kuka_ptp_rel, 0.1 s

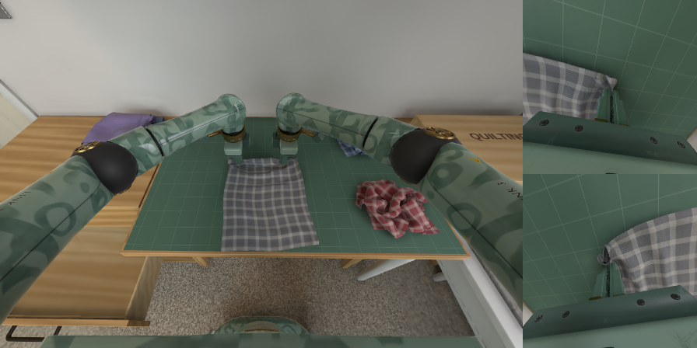R joints 84 10 -89 56 101 -91 -15, 614 -77 831, 10 1 -100, -100 1 -10, 3. L joints 78 10 -78 57 94 -98 -14, 612 80 830, 10 -1 -99, 99 -1 10, 2. Torso joints 294. Base. Head 0 52. Camera 159 0 1323, 62 0 -78, 0 -100 0

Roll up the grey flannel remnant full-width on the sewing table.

R: PTP_REL {A1 -0.07, A2 0.10, A3 -0.06, A4 0.16, A5 -1.29, A6 1.10, A7 -0.08}
R: GRIP(4.3)
L: PTP_REL {A1 -0.08, A2 0.17, A3 0.04, A4 0.34, A5 -1.20, A6 1.15, A7 -0.23}
L: GRIP(4.6)
